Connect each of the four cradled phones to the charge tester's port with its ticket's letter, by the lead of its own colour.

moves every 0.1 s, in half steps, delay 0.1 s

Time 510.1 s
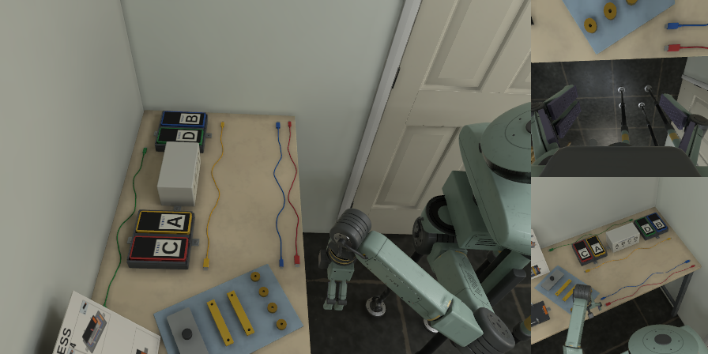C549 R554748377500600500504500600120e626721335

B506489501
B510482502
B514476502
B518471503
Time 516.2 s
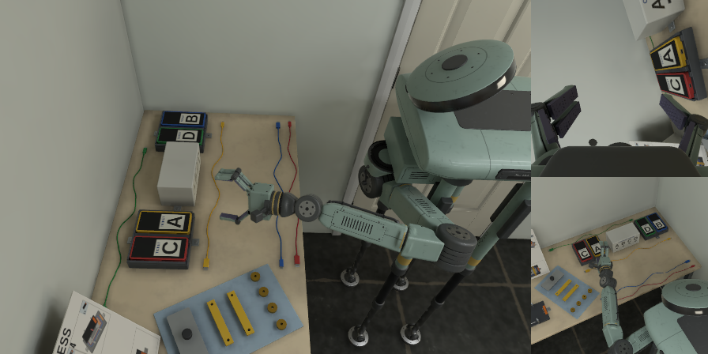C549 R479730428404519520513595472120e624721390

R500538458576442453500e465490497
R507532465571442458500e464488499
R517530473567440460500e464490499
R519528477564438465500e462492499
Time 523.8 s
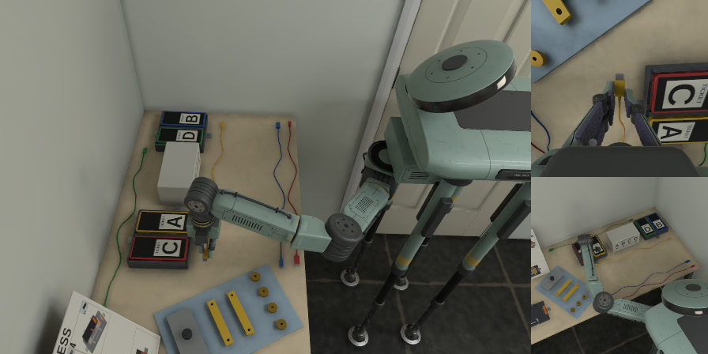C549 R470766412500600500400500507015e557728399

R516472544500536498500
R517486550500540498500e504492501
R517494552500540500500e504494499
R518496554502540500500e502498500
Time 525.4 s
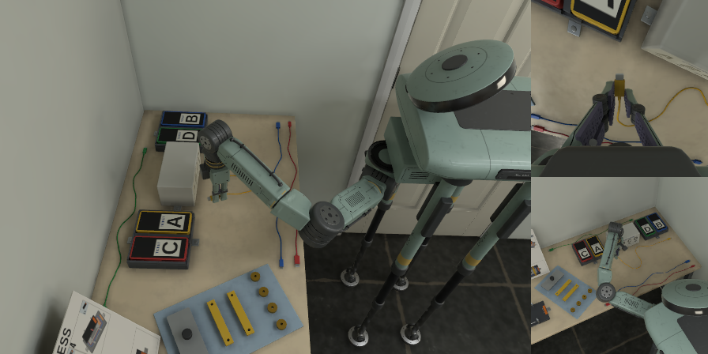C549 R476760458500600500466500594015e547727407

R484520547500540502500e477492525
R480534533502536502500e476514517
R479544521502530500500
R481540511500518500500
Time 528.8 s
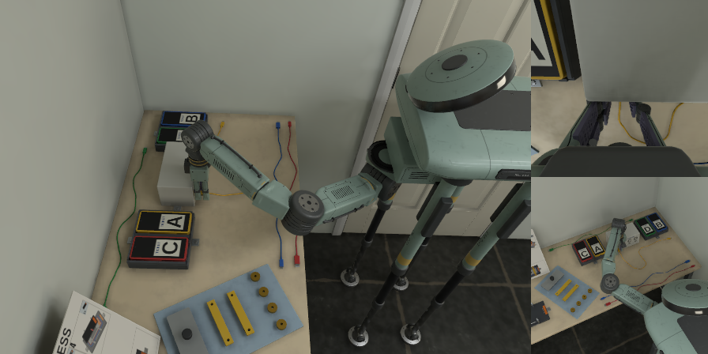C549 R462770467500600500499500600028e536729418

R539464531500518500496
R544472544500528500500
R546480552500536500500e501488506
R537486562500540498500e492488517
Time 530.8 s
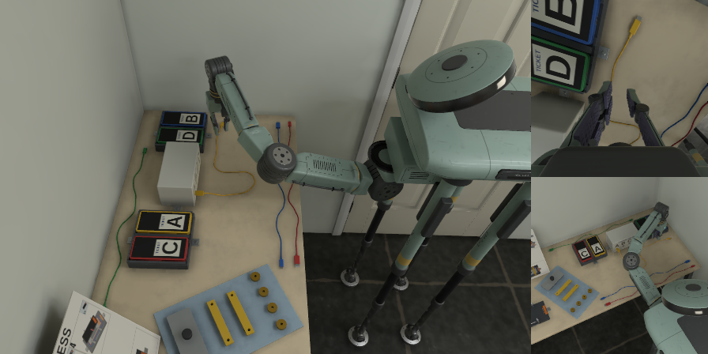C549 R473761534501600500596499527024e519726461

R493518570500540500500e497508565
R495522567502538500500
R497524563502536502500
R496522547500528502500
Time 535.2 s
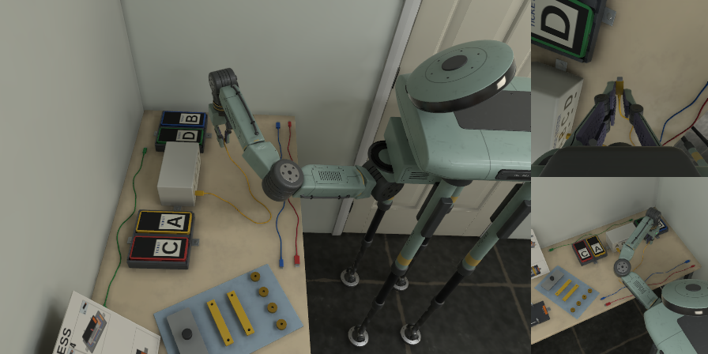C549 R476760514499600501592501539011e523726443

R502500397500460498500e536500424
R500500399500460498500e539496430
R499498401498460498500e548472439
R498500397498458500500e552470440
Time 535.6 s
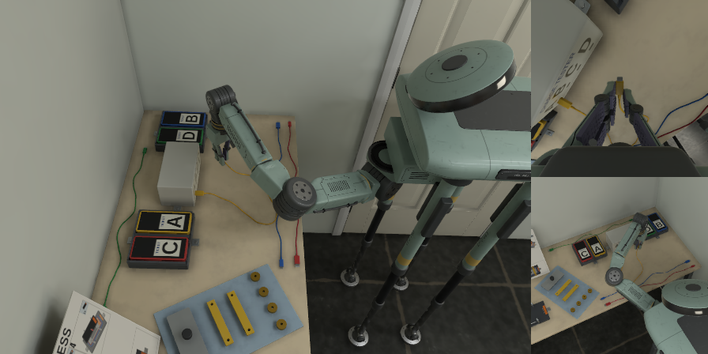C549 R477760493500600501576500565011e530726427

R496500400500460500500e547486445
R494500400500460500500e542498450
R493500402500462500500e540500456
R492500398500460500500e541500458
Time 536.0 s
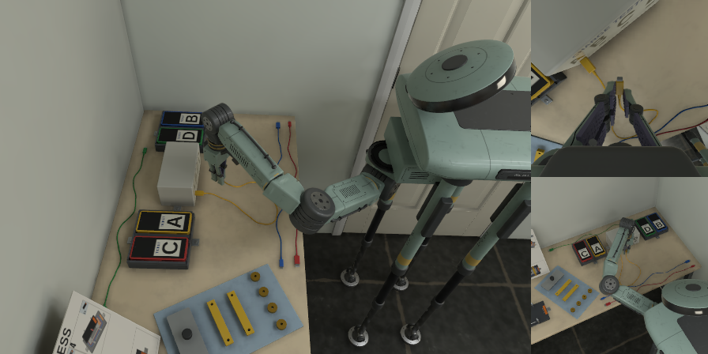C549 R476760471500600500554500584011e541722415

R492500400500460500500e539500462
R492500400498460498500e534500469
R491508404498462498500e531502474
R485516407500460500500e525506476
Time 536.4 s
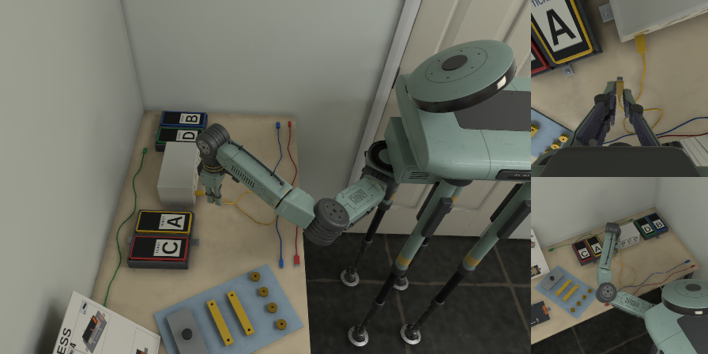C549 R474760450500600500528500596011e549723407

R481534432500462500500
R474548461498468500500
R476550485498480500500
R483534496498490502500
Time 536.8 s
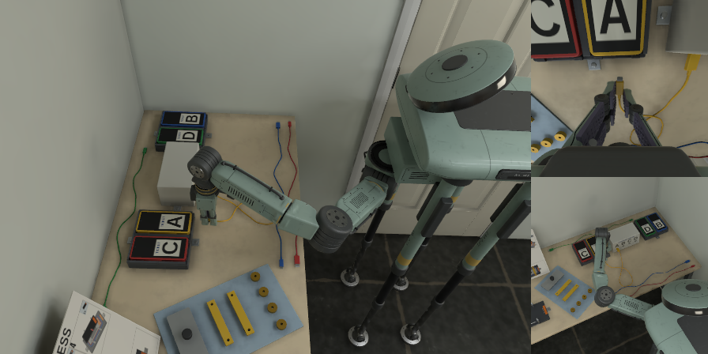C549 R470768438500600500502500600011e552726404

R494518499500496502500
R498506500
hold
hold
R492498501
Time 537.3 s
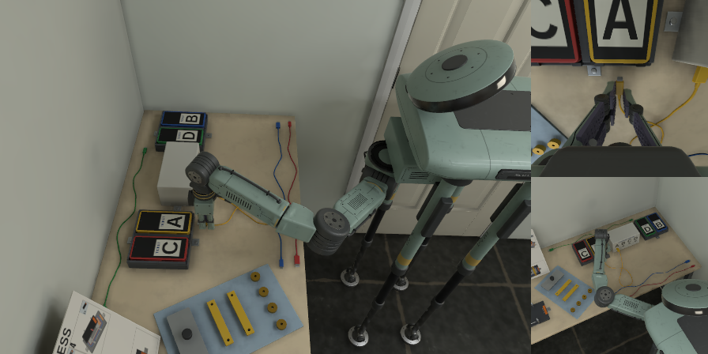C549 R468771438500600500500500600011e551728403

R484498500500498498500
R480500501
R482500500
R486500500
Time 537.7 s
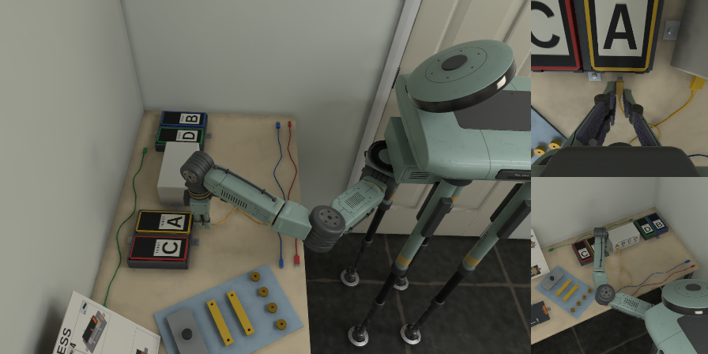C549 R465771438501600500499500600011e548728406

R488500500
R488500500500500502500e493494507
R488500500
R486498502
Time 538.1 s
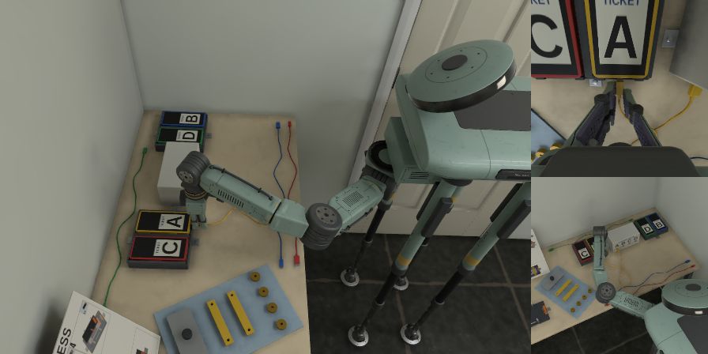C549 R463771437500600500499500600011e546728407

R486500502
R488500502
hold
hold
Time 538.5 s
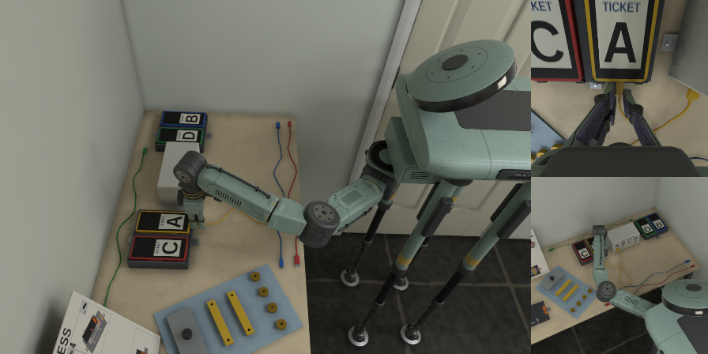C549 R461771438501600500498500600011e544728409

R496500501
R500500500500500502513
hold
hold
hold
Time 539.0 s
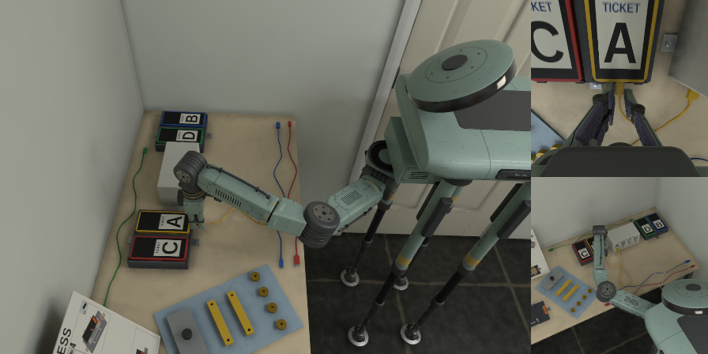C549 R461771438501600500498500600018e545728409

hold
hold
R506482499
R513466506498502500500
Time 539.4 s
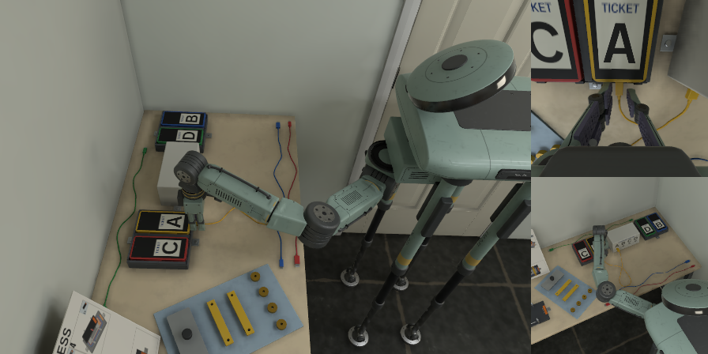C549 R461771438500600500499500600024e545728408

R522460531500506502500
R534466560500510500504e508476503
R541472581500518500500e503476508
R545478593500526500500e499482510
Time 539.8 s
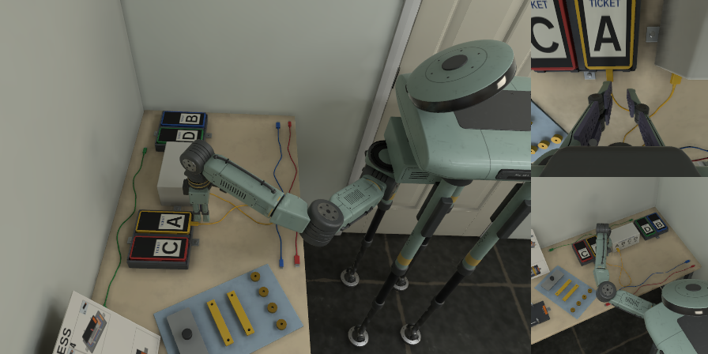C549 R466764444500600500502500600024e547724408

R548486596500532498500e493490511
R548490598500536498500e488492516
R550494600500540498500e484494518
R552496600502542500500e481498521
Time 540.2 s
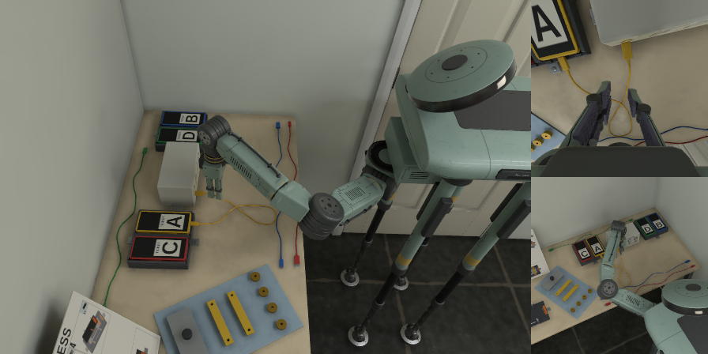C549 R476760464500600499524501597028e546721411

R552498596502540500500e479498523
R552500598502540498500e474498530
R550500596500540498500e470498534
R552500598500540500500e467498541
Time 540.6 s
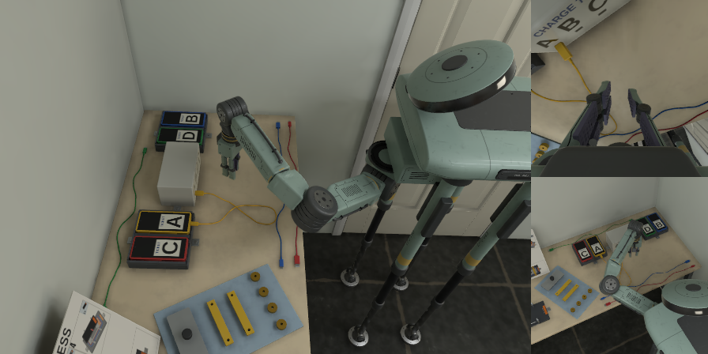C549 R487760485500600500552501586028e541720416

R552500596502538500500e468500543
R552500598502540500500e465498551
R552502596500540500500e465496557
R554502598500540498500e464496563
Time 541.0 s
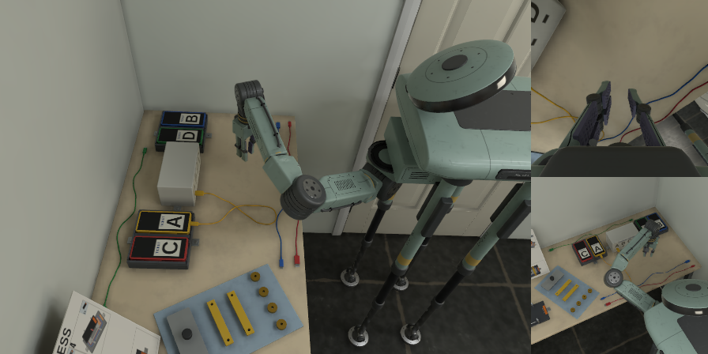C549 R498760505499600500574501567028e534720425

R554502598502542498500e465498569
R550504598502540500500e467500571
R549510594502540500500e470502575
R549514594500540500500
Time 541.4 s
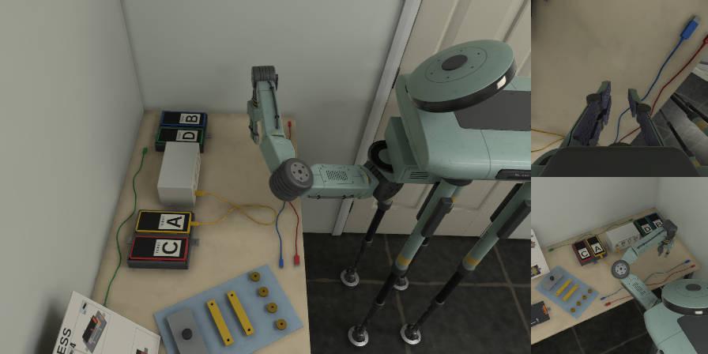C549 R509761526500600500591500542028e527719440

R551518594500538500500
R549522592502536500500
R543522581502532500500e484510573
R536520568502526500500e490504562
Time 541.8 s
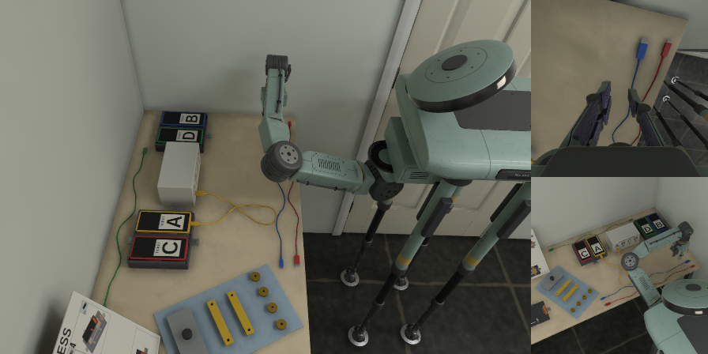C549 R519764546500600499599500515028e521721458

R527516549500518500500
R519512532500510500500
R508506517
hold
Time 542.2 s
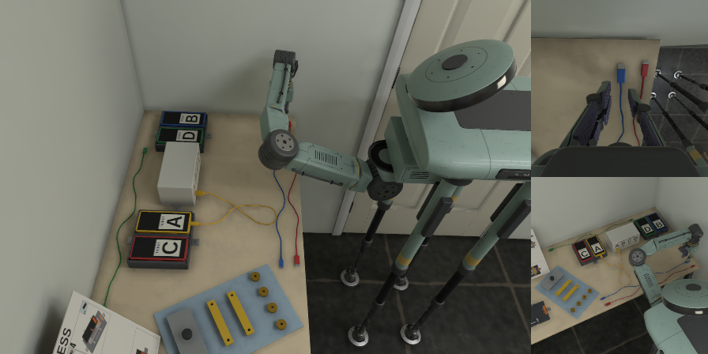C549 R525768557500600499600500501028e520722469

R500500500502500500500
hold
R500502500
R500518500
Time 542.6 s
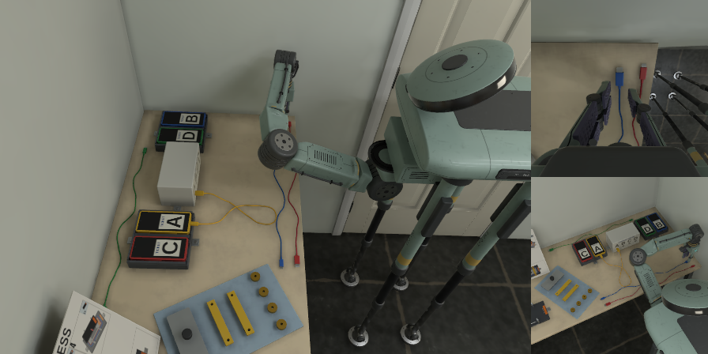C549 R526768558500600500600500500028e519722469

R500536500
R500546500
R500544500e495516497
R500534500
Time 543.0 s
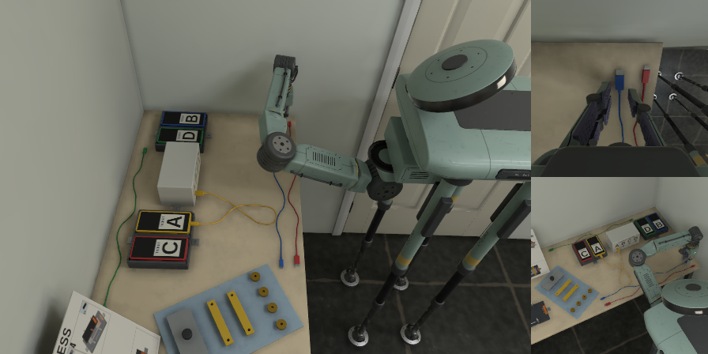C549 R526774558500600500600500500028e518725469

R500520500
R500510500
hold
hold
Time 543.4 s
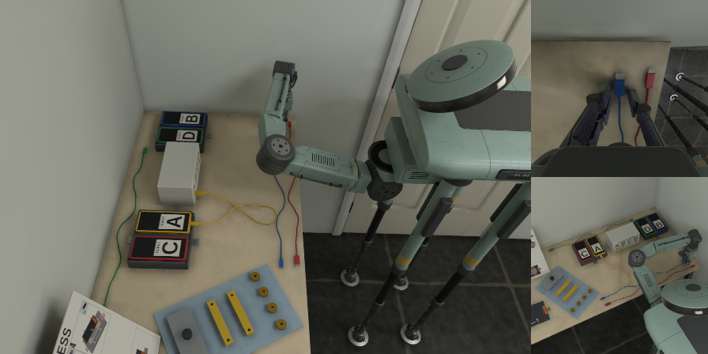C549 R526779558500600500600500500028e518727468

R500504500500500500490
R500504500500500500490
R500504500500500500490
R500504500500500500476
hold
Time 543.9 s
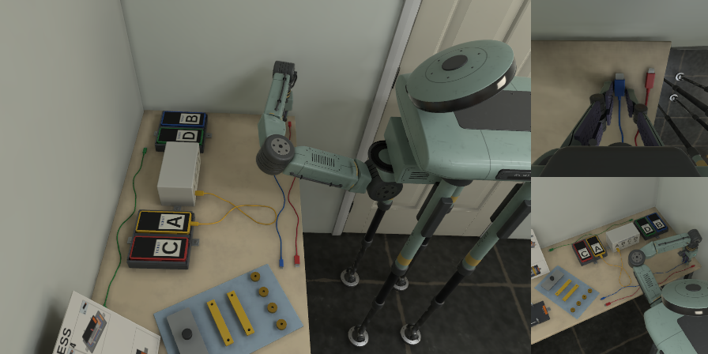C549 R526779558500600500600500500018e518727468

hold
hold
hold
hold
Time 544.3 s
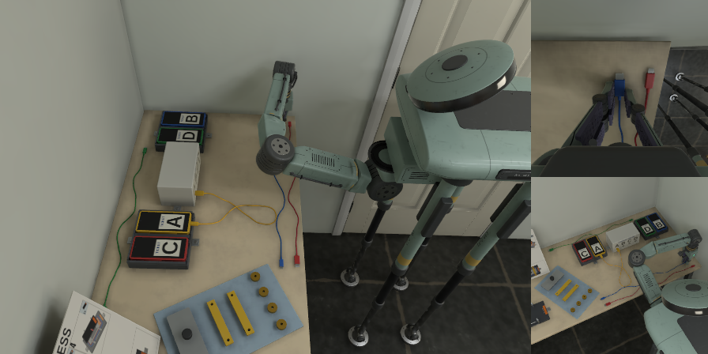C549 R526779558500600500600500500015e518727468

hold
R498486500500498500500
R498466500500494500500
R493440495500486500500
R484426486500478500500e515458490
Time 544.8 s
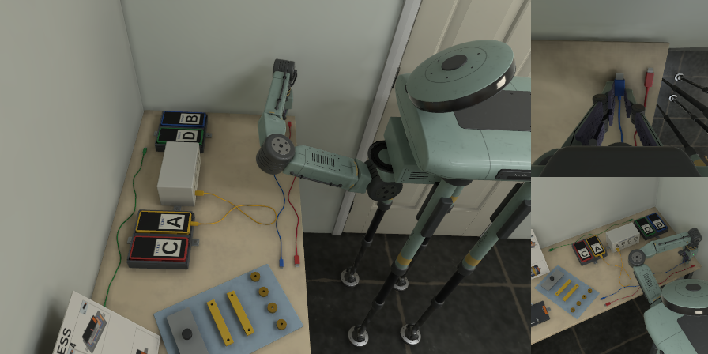C549 R526776558500600500600500502015e518726468

R461432469500468500500e517458473
R443448453500462500500
R430470443500460500500
R425488438500460500500
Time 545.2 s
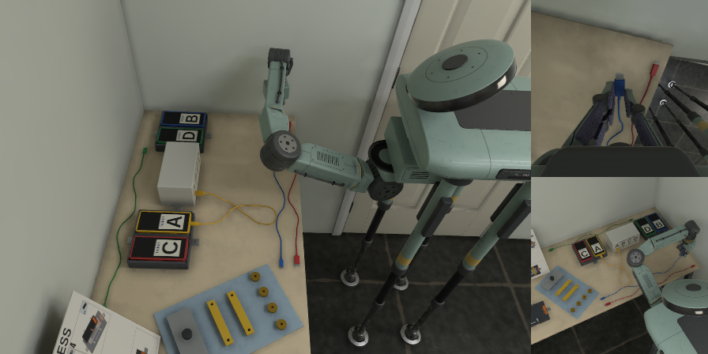C549 R519762552500600501597500523015e521718463

R423498438498460500500e512496452
R425498436498460500500e512494456
R426498431500458500500e514496452
R432498429500460502500
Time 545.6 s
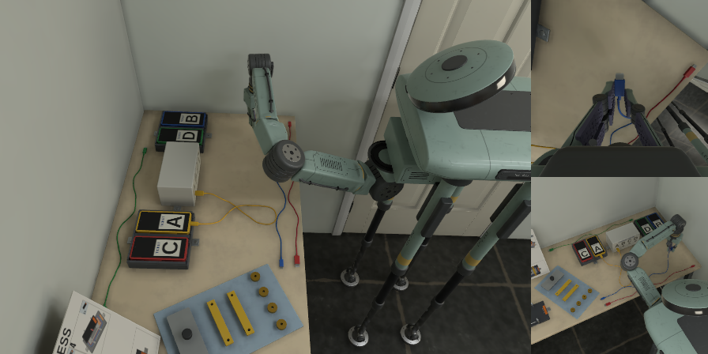C549 R502760539500600500586500551015e523718453

R437498424498460502500
R441498421498460500500
R448500416500460500500e519498451
R453500412500460500500e525494448
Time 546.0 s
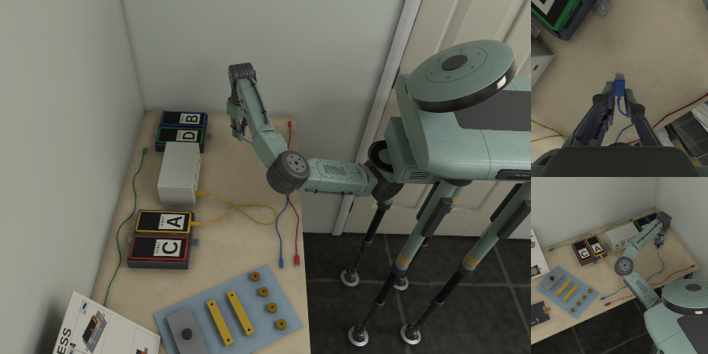C549 R489760523500600500567500574015e526718443

R461500406500460500500e527496446
R469500407500460500500e529498446
R473500407498460500500e531498447
R477500404498460500500e532498451
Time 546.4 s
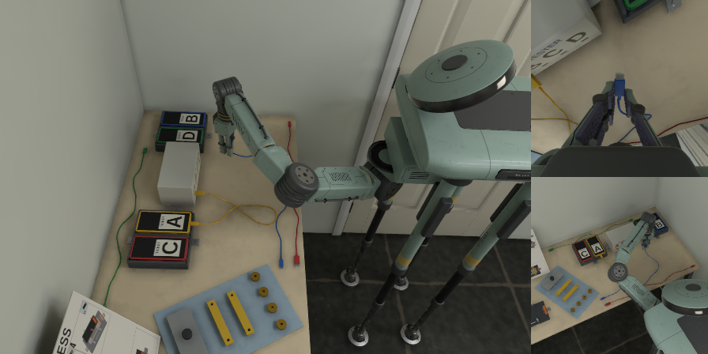C549 R480760503500600501543499590015e532718431

R475506407500460500500e530502453
R472516415500462500500e525506460
R469536438498466500500e511512476
R469550464498472500500e500520488
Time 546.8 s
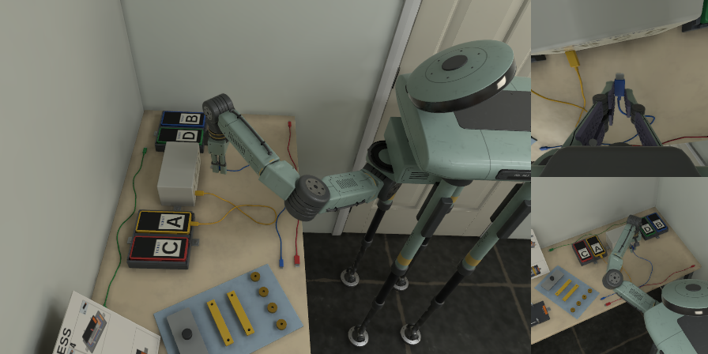C549 R475761484500600501515499599015e538718421

R476548485500482500500e494520497
R483534496500490500500
R492516501
hold
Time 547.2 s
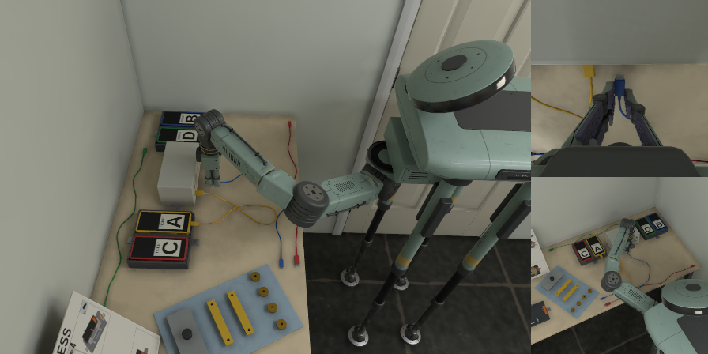C549 R470771479500600500500500600015e537722420

R500500500
hold
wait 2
R492500501
R484500500
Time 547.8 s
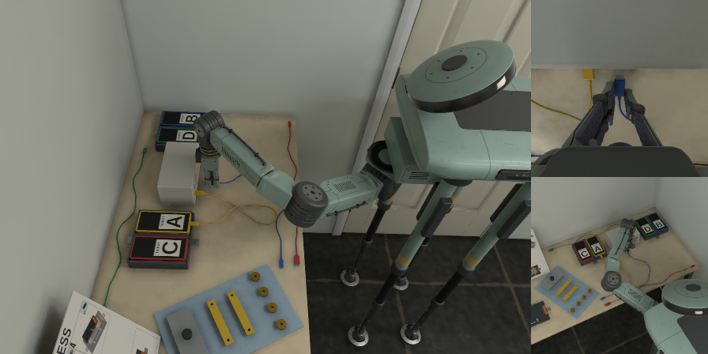C549 R469771479500600500500500600015e537722420

R480500501
R482500500
R486500500500500502500
R488500500
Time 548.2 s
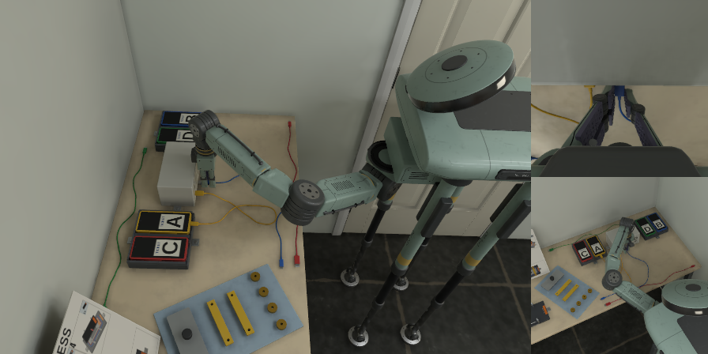C549 R465771479500600500500500600015e535723423

R488500500
R486500500
R484500500
R482500500
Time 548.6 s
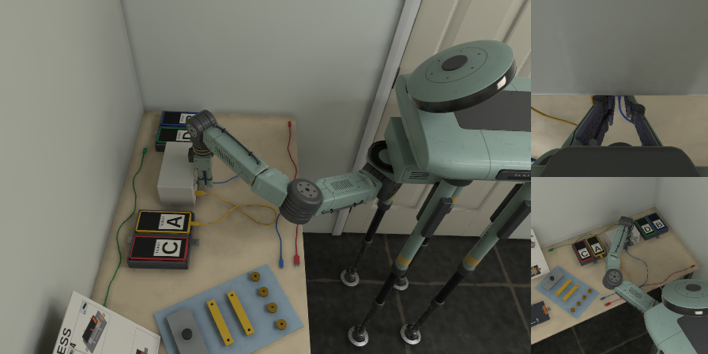C549 R464771479501600500500500600015e534724424

R482500500
R482500500
R484502500
hold
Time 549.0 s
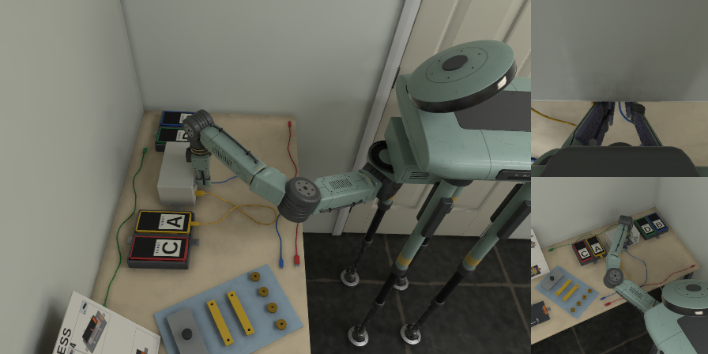C549 R462771479501600500500500600015e533724425

hold
R494502499
R498502500501500504513
R500502500
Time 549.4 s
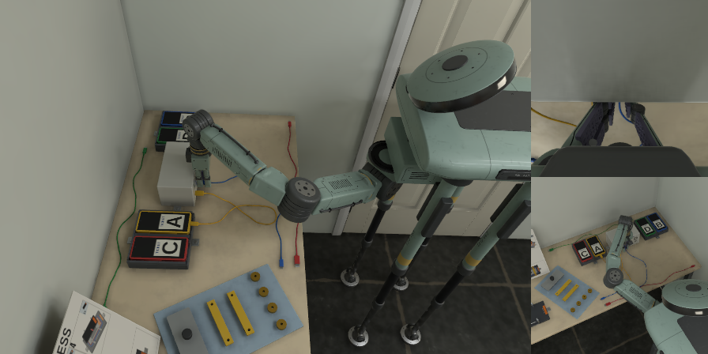C549 R462771479501600500500500600015e533724425

hold
hold
hold
hold
R506482499500498500500e504484501
